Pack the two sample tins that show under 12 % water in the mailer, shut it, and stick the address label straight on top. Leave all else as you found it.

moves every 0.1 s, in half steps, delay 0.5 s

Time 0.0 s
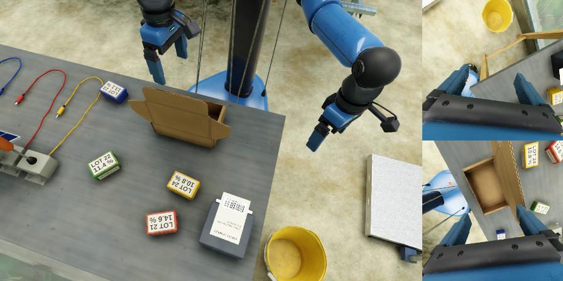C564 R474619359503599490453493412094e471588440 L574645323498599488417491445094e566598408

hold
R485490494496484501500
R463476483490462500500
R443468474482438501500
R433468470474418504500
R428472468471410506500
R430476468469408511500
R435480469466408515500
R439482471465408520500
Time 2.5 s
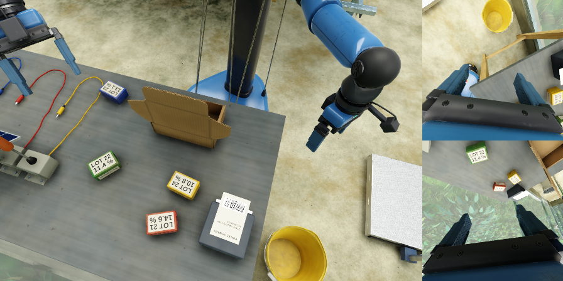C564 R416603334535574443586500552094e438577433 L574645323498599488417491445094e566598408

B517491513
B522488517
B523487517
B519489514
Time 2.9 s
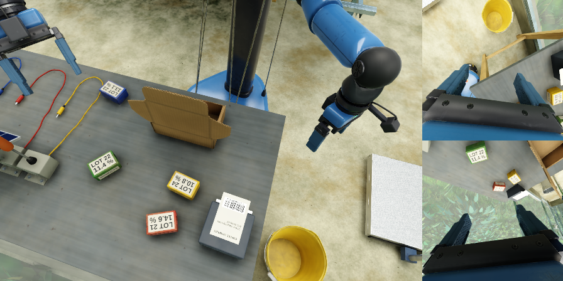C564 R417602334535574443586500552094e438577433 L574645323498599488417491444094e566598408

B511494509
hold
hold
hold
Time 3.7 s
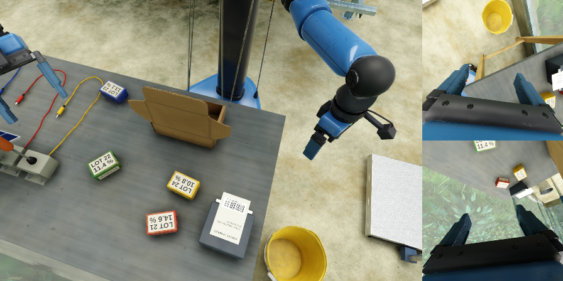C564 R413603319539574445582499557094e429577421 L571645318499599488421492439094e558598404

hold
hold
hold
R502500502 L502502502
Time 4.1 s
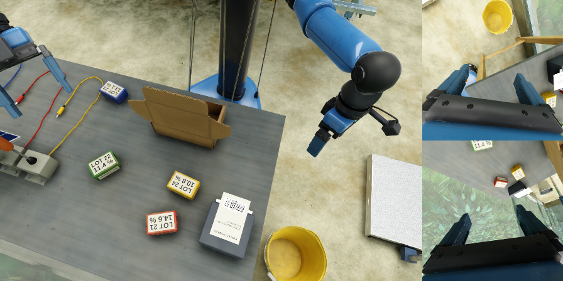C564 R415602321538574445582500557094e430577421 L573645319498599488421491439094e559598404

R498512500e500512500 L498512500e500512500
R498528498e500526500 L498524498e500526500
R498540498e500538500 L498536498e500538500
R500546500e500542500 L500546500e500542500
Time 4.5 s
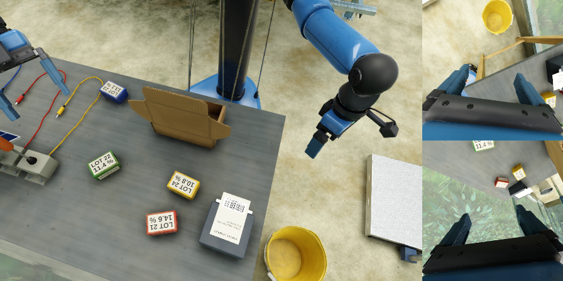C564 R414603320538574445582500557094e429577421 L572645319499599488421491439094e559598404

R502550502e500544502 L500552502e500542502
R502544502e500542502 L502546500e500540500
R500540500e500540500 L502540500e500540500
R498538500e500540500 L500538500e500540500
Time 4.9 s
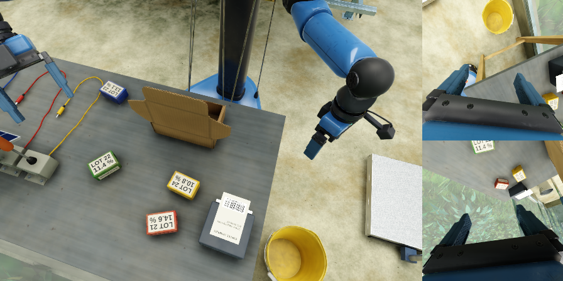C564 R415607320538574445582500557094e430580421 L572649319499599488421491439094e559601404

R498538500e500540500 L498538500e500540500
R500538500e500540500 L500538500e500540500
R500540500e500540500 L500538500e500540500
R502538500e500540500 L500538500e500540500
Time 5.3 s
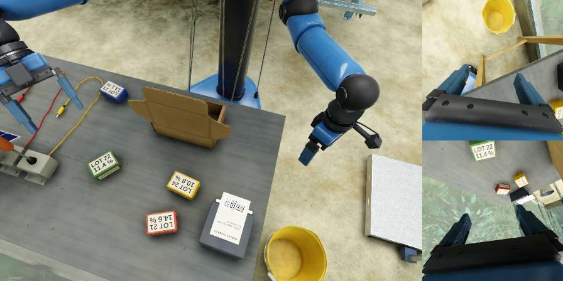C564 R415617320538574445582500557094e430589421 L572660319499599488421491439094e559610404

R500538500e500540500 L500538500e500540500
R500538500e500540500 L500538500e500540500
R500532502e500540500 L500532500e500540500
R500520502e500534498 L500522500e500536498
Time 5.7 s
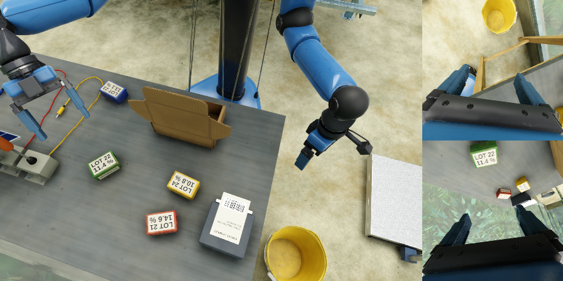C564 R414626320538574445582500557094e430598421 L572669319499599488421491439094e559619404

R500508500
hold
hold
hold
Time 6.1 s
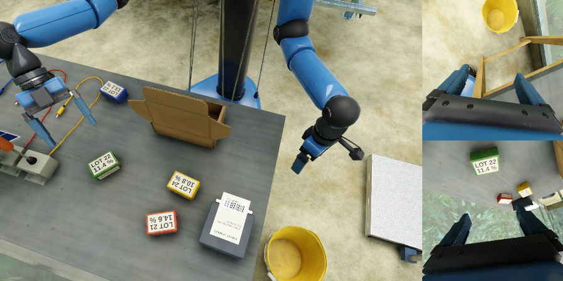C564 R415636320538574445582500557094e430609421 L572678319499599488421491439094e559630404

L500500502
R500508500
R500536500
R500566502
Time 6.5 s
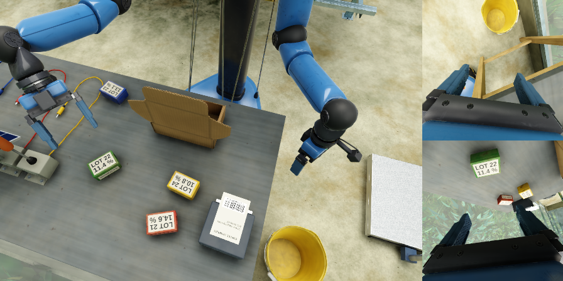C564 R415637320538574445582500557094e429611421 L572679319499599488421491439094e559633404

R498594502
R498604500
R498590500
R500560502
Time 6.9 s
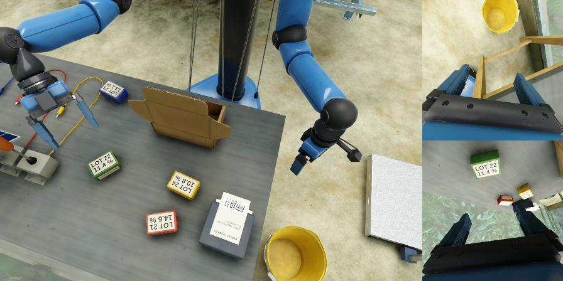C564 R415638320538574445582500557094e429611421 L572679319499599488421491439094e559633404

R500530502
hold
hold
hold
